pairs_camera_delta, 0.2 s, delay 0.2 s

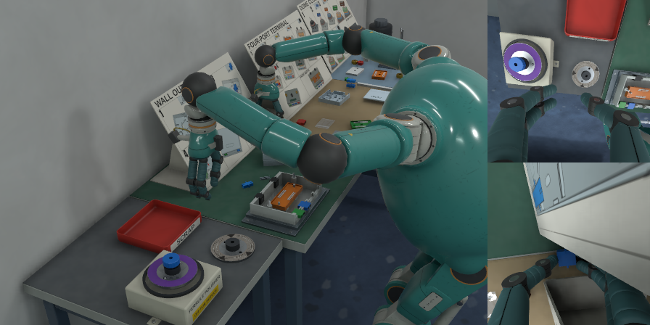R 82 -140 2116, 5 86 51, -84 -24 49, 25, tips 0 -25 147, 12 17 147, -12 19 147. L -79 54 1386, 5 87 50, 42 -47 78, 36, tips 0 27 146, 12 -26 147, -12 -26 147. Base. Camera 955, -5 -87 -50

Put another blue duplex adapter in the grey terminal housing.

R: position x=-1 y=-14 z=-7 rotation rx=+0.1 ry=+0.0 rz=+0.1 grip=-17 thumb thumb_x=+0 thumb_y=+10 thumb_z=-3 index index_x=+0 index_y=-7 index_z=-2 middle middle_x=+0 middle_y=-6 middle_z=-2 | L: position x=+0 y=+0 z=+0 grip=+1 thumb thumb_x=+0 thumb_y=+0 thumb_z=+0 index index_x=+0 index_y=+0 index_z=+0 middle middle_x=+0 middle_y=+0 middle_z=+0 | base forward=+0 left=+0 turn_left=+0.0
